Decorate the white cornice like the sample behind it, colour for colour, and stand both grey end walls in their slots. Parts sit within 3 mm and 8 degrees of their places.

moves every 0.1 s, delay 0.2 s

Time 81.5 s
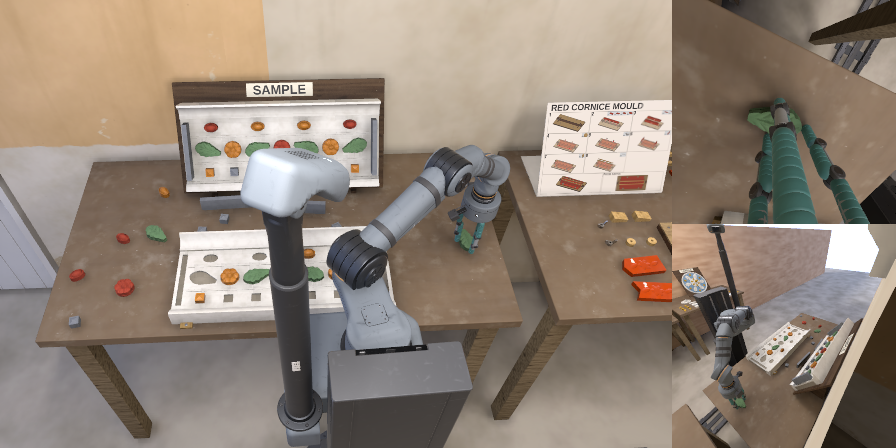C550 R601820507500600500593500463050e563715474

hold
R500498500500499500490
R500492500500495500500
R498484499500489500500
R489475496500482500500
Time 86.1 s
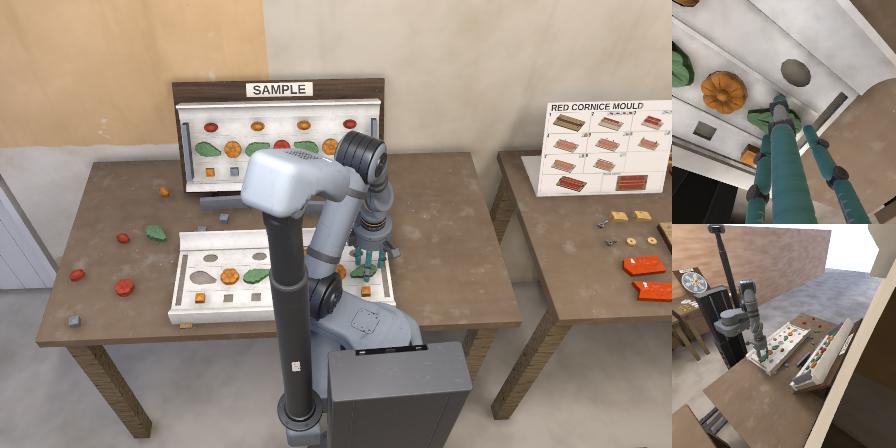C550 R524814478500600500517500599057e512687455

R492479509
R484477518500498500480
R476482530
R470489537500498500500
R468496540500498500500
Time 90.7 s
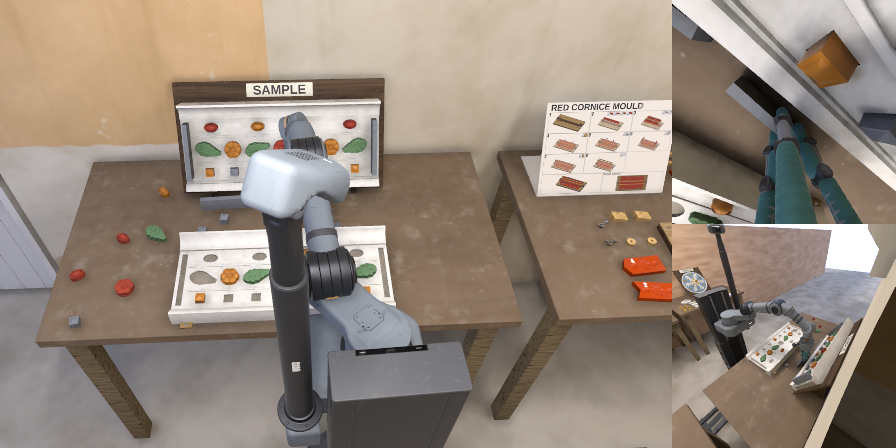C550 R473816542500600500505500600023e483718488

R500499500500500500490
R500492500500504500500
R501482499500509500500
R507471493500514500500
R514464486500517500500
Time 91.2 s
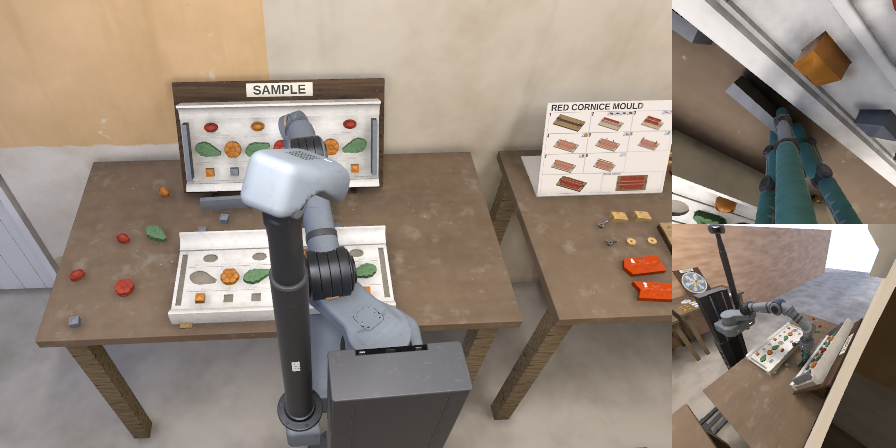C550 R473814542500600500509500600022e483717488

R523466476499519500500
R531473469499519500500
R536481465499519500500
R537486462499520499500
R538491461498520499500
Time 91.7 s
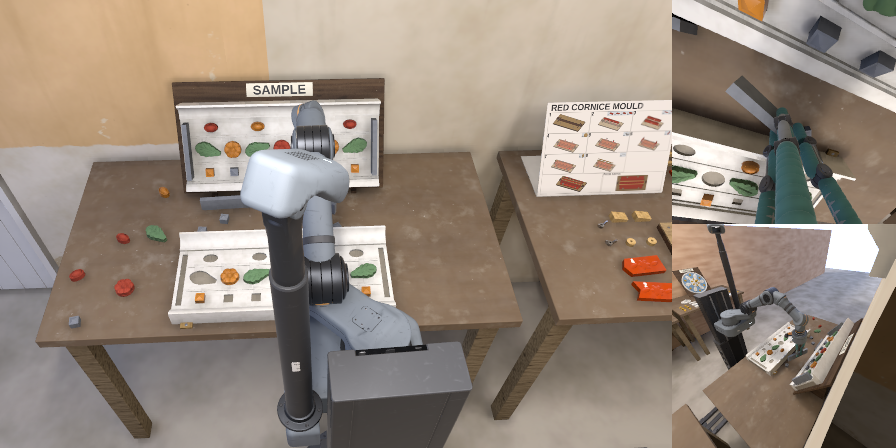C550 R485798531499600501541499591022e487701478

R538494460498520499500
R539497461499519500500e516485473
R540499461499519500500
R539499460499520499500
R539500461499520499500
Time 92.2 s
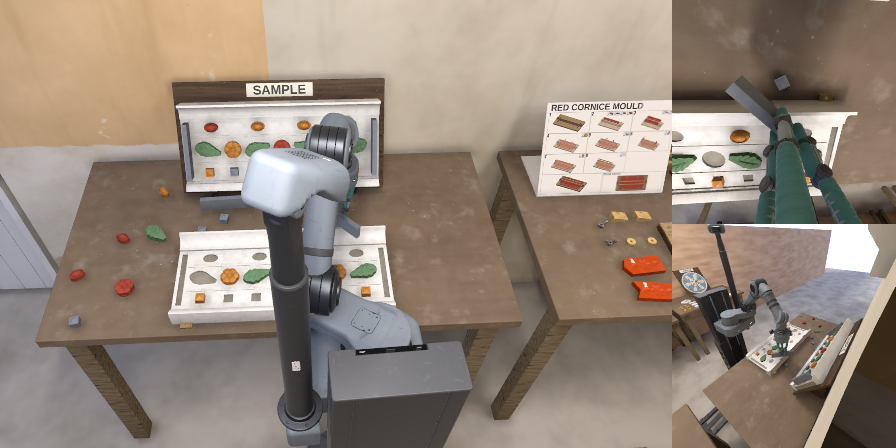C550 R505794510499600501571500570022e496688462

R539501462499519500500
R539502462498519500500
R539505462499519500500
R536511464499520499500
R528518472499520499500
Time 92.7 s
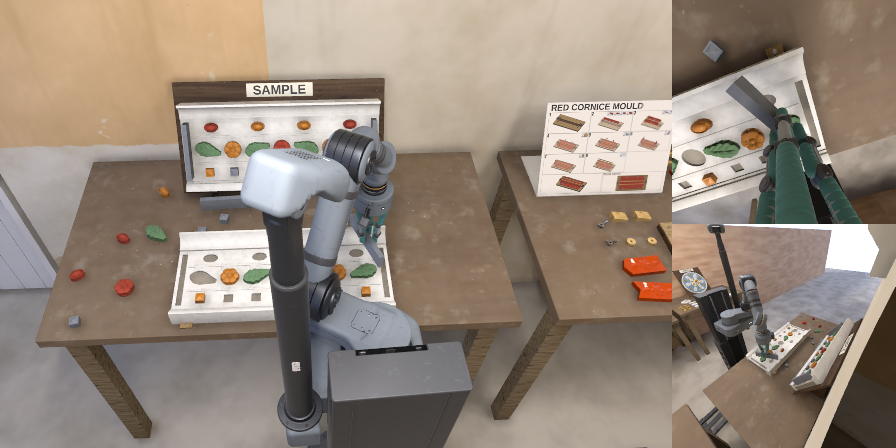C550 R526794488499600500592500540022e506681450

R519523481499519500500
R509522491499515500500
R503516498499511499500
R500508500
hold
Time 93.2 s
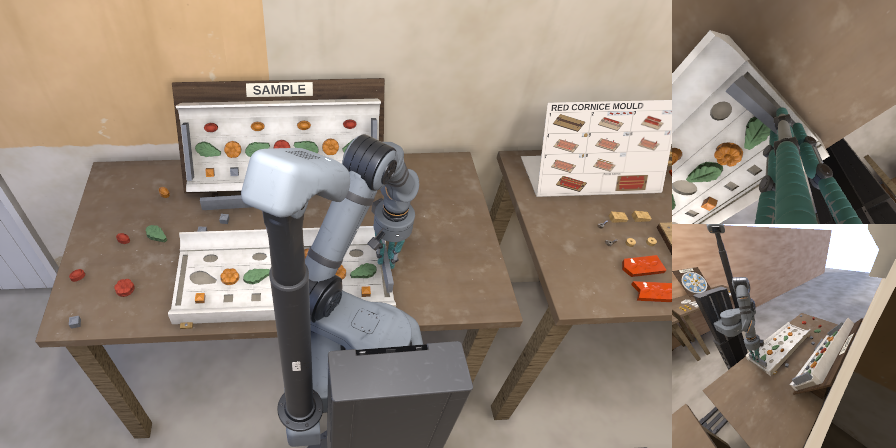C550 R537805477499600499600501508022e515684448

hold
hold
R500501500501500501500
R499503499
R500505498500500501500e502505499
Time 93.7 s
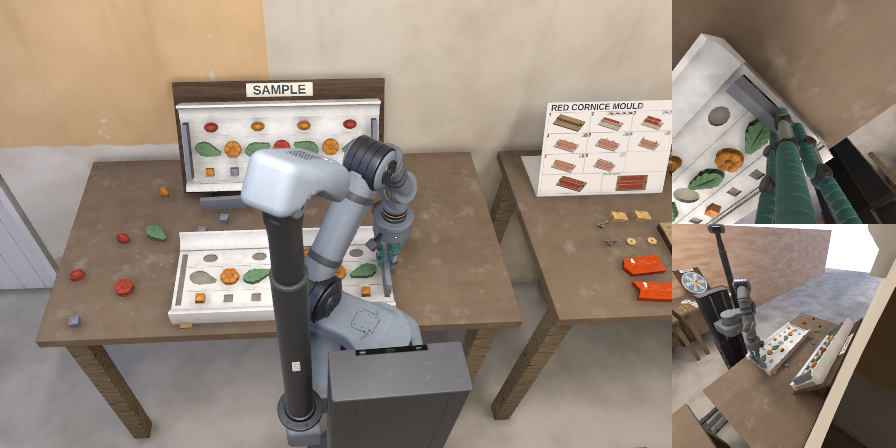C550 R537806477500600500600500505022e516685449

R500505499
R500504500
R499504500
R500504500
R500504500
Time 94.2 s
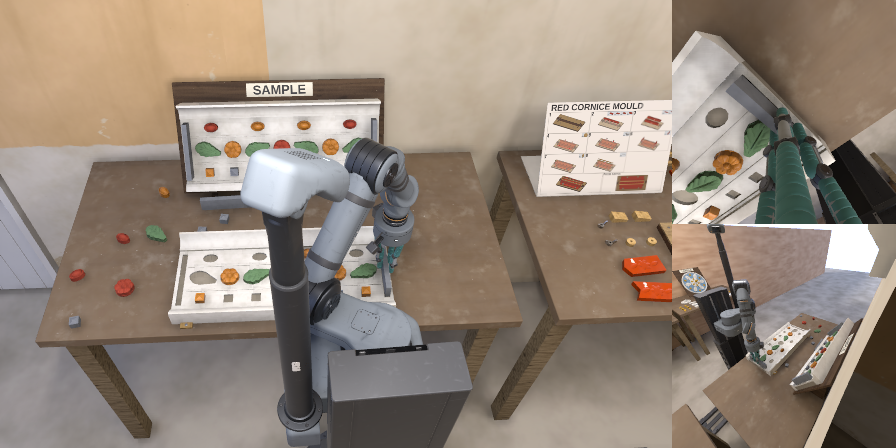C550 R537808477499600500600501505022e517687449

hold
R500501500
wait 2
R500501500500500500510
R500501500500500500508
hold
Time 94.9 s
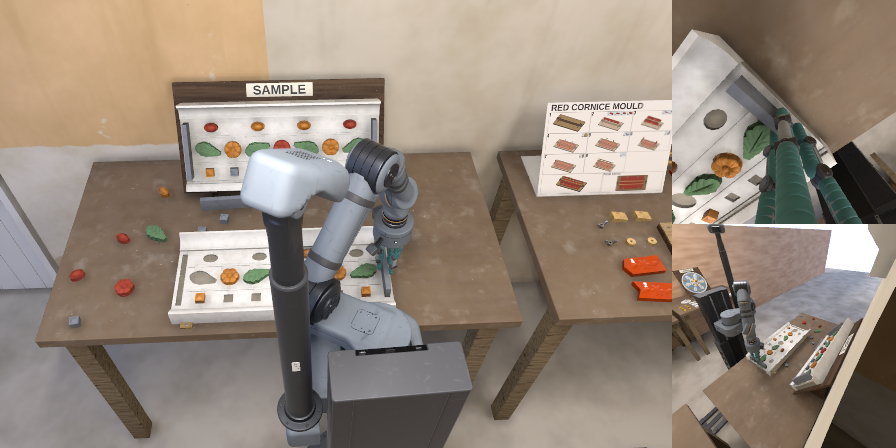C550 R537810477499600500600501505022e517688450

hold
R500496500500500500511
R500488500
R500481505
R500480514
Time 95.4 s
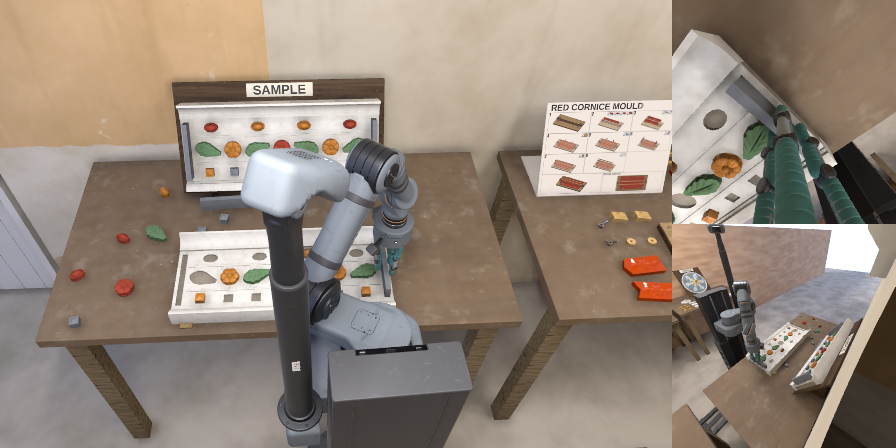C550 R537809477499600500600501505032e517687449

R500484527500499500500
R500492542500497500500
R499497551500497500500
R499500554500497500500
R499500555501497500500
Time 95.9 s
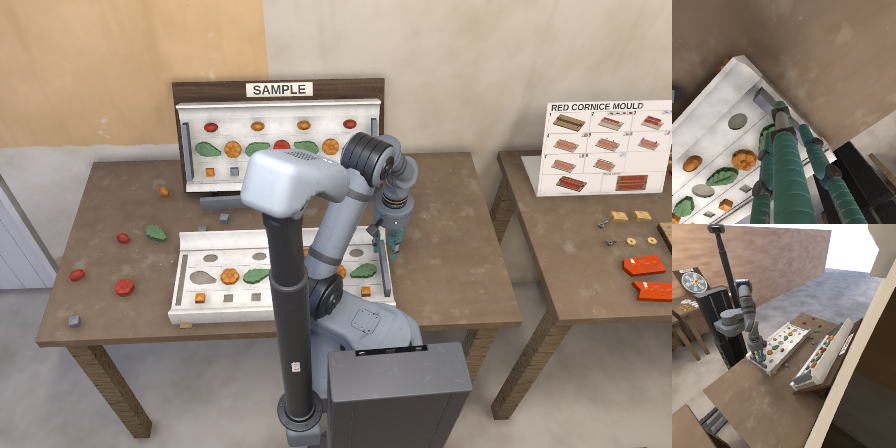C550 R537801488499600500600501507042e515685453

R498501555501497500500
R498502554501497500500
R499505553501497500500e505526533
R500509549502497500500e506528531
R499514540502497500500e505527526
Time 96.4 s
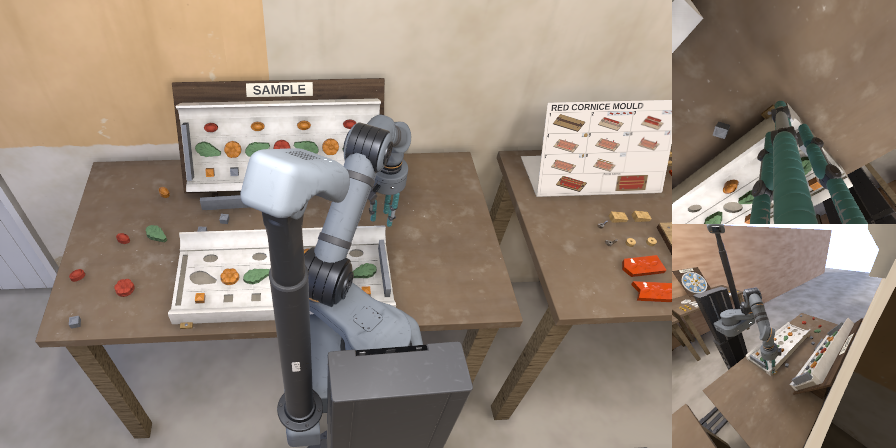C550 R536801517500600498599501513042e517696473

R499517527
R500517514501498500500
R501512505
R500506501
hold
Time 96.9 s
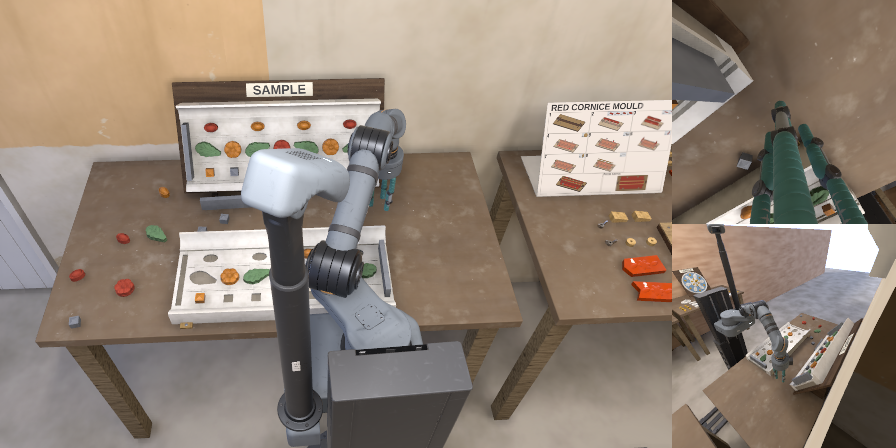C550 R536808536500600498599500517042e519709486

R500500500501500500500
hold
hold
B500501500
B500507500
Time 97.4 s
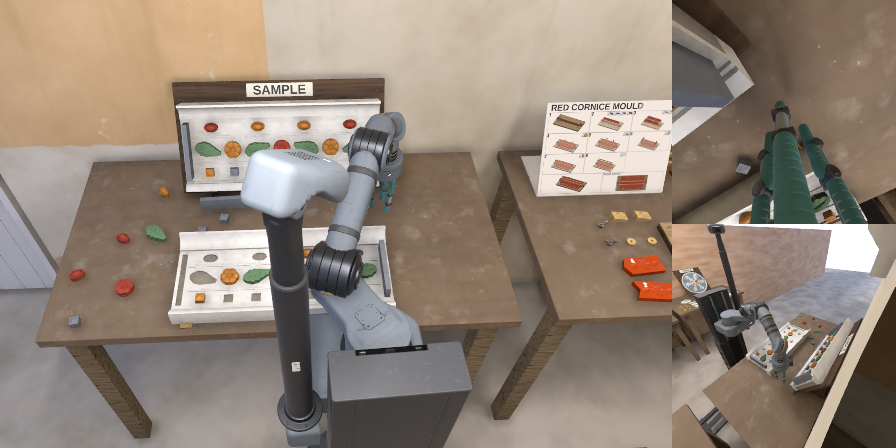C550 R536810536500600500598500518042e519709486

B501516500
B501525500
B501533500
B502541499
B502548499
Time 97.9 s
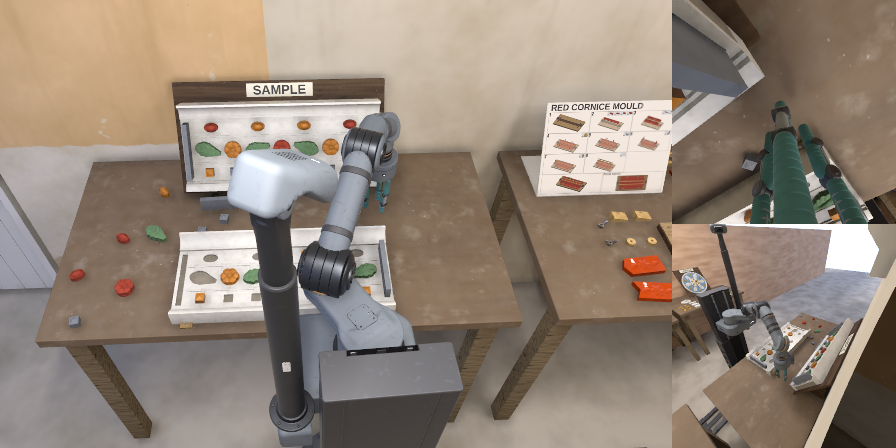C550 R530810536500600500598500518042e513709485

B502554500
B502559500
B502563499
B502566499
B502568499
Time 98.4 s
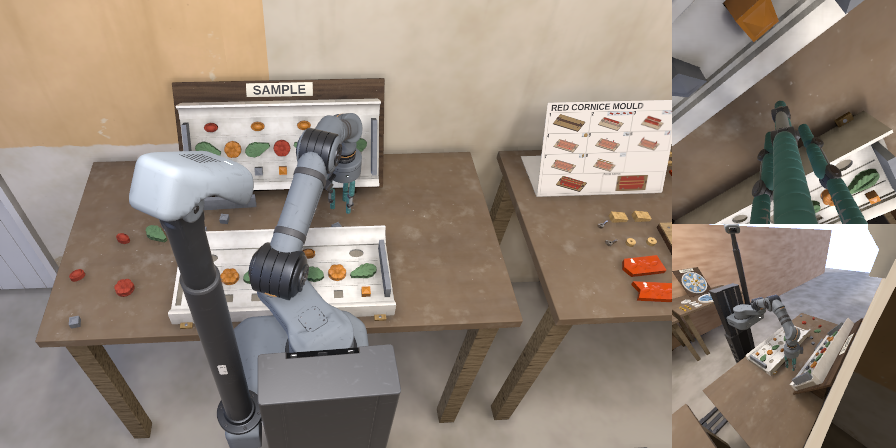C550 R503810534500600500598500518042e487709484

B503570499
B503570499
B502568500
B502566500
B502563499
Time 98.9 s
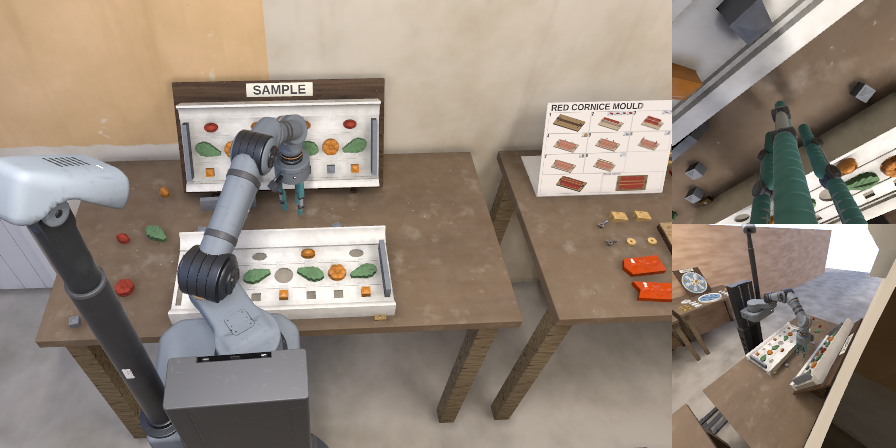C550 R467810532500600500599500517042e450709482

B502558499
B502553500
B501546500
B501539499
B501532499
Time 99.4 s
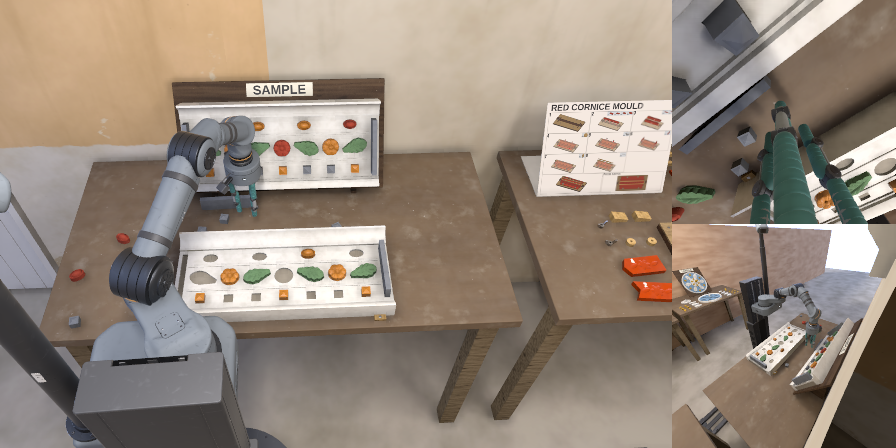C550 R433810531500600500599500517042e417709480

B501524500
B501515500
hold
hold
hold
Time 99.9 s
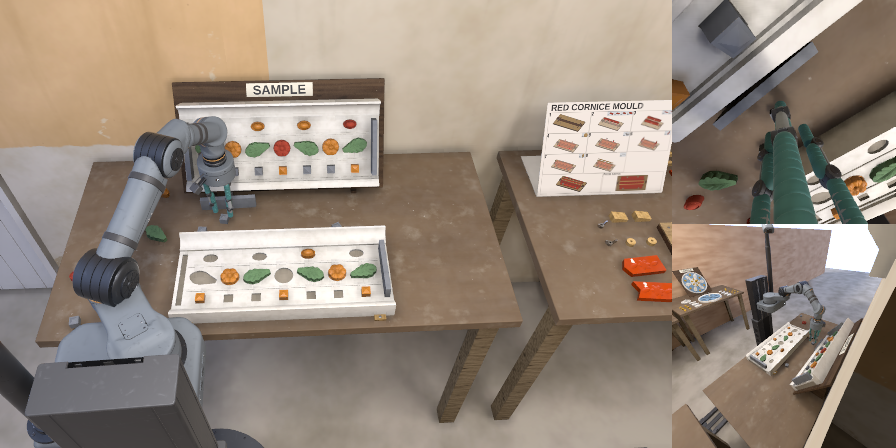C550 R418810530500600500599500517042e401709480

hold
hold
hold
hold
hold
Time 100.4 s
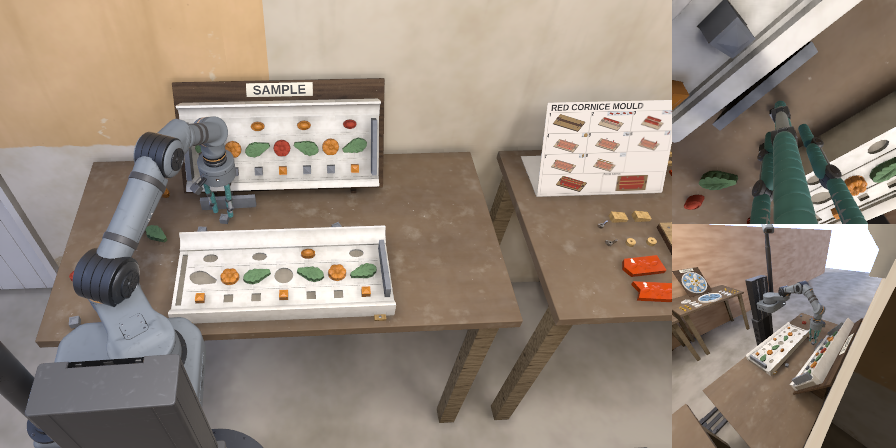C550 R418810530500600500599500517042e401709480

R497505499500502500500
R494511497500504500500
R495516498
R499517500
R500516500
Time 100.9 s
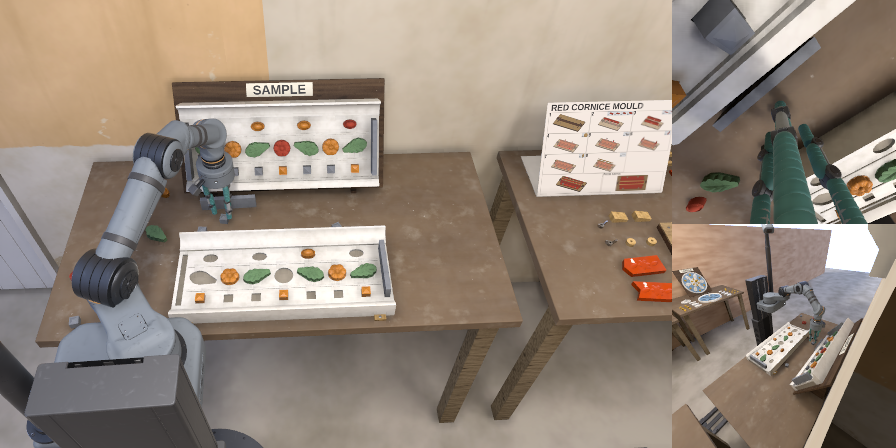C550 R417812529500600500599500514042e400710480

R500512500
R500507500
R500503500
R500501500
hold
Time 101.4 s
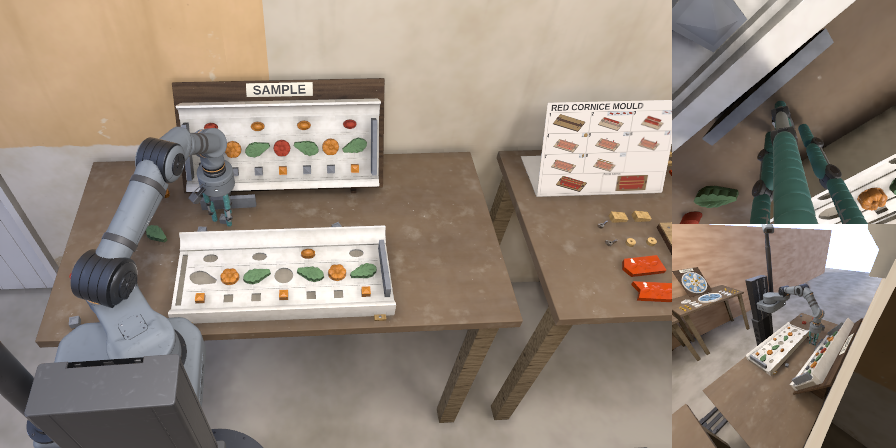C550 R416819529500600500599500513042e400715481

hold
R500500500500501500478
hold
hold
hold
hold
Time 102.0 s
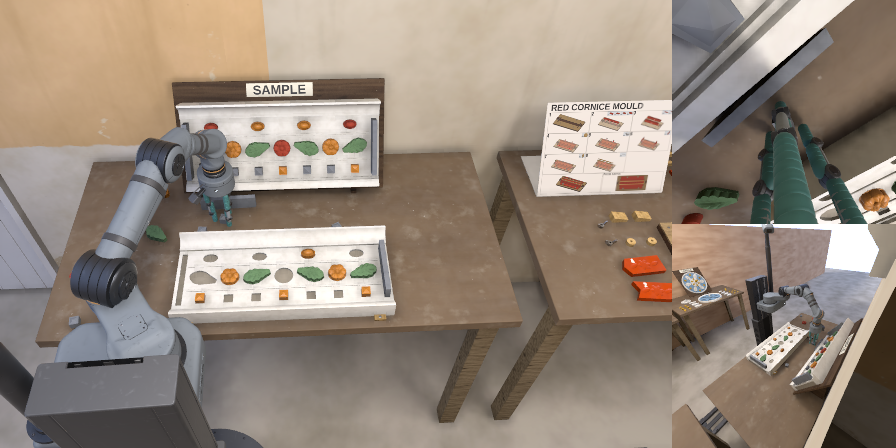C550 R416820529500600500599500512038e400715481

hold
hold
hold
R500495500500499500500
R500488500
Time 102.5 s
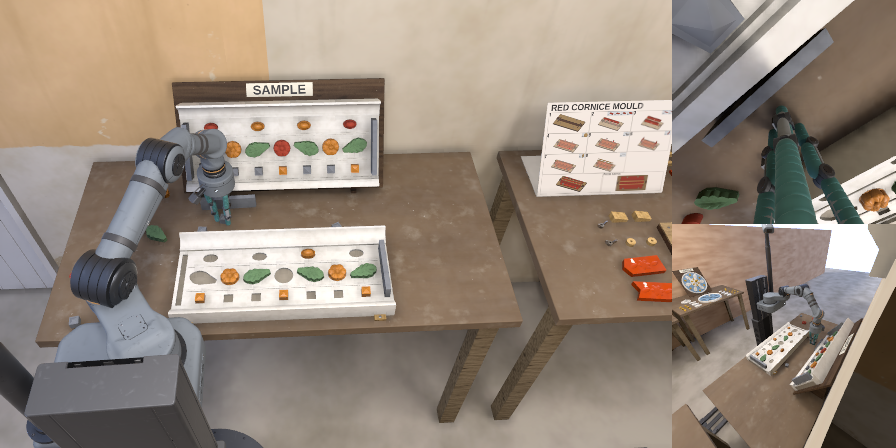C550 R416820529500600500599500513028e400715481

R504478496500499500500
R510469491499498500500
R519465484499498500500
R529469476499498500500
R537477470
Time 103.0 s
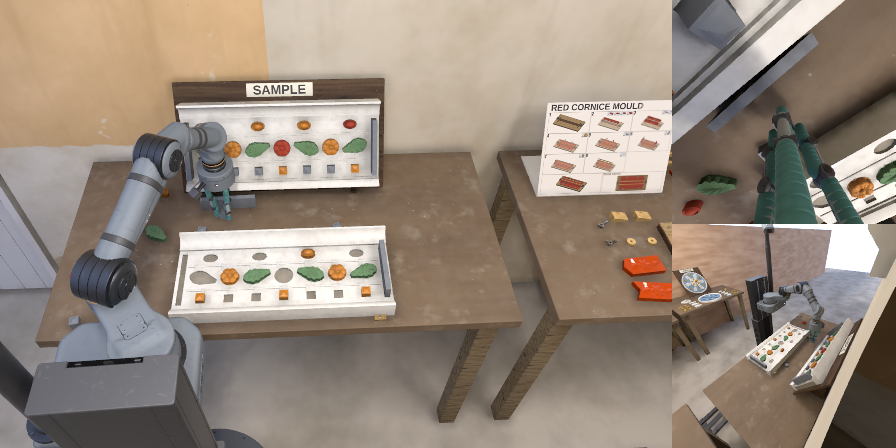C550 R418811527500600500599500515027e401708478

R540484468499498500500
R541490467499498500500
R542493466499498500500e521490480
R542496466e522494482
R542498466499498500500e523494483
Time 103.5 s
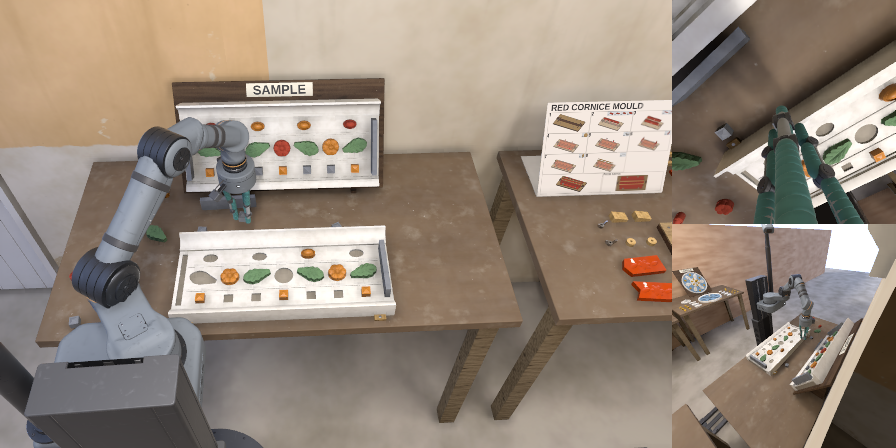C550 R437799512500600500598500518027e410696467

R542499467e523496484
R542500466500498500500
R542500466500498499500
R543500466499498499500
R542500466499498500500
